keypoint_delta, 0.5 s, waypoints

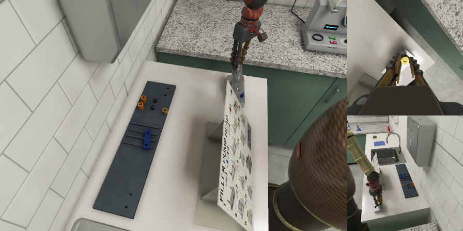R 271 649 765, 0 100 -1, 85 0 53, 24. Base. Camera 779, -1 81 59, 100 1 0

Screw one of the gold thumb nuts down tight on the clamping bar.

R503499499501500539495500463 B500500500
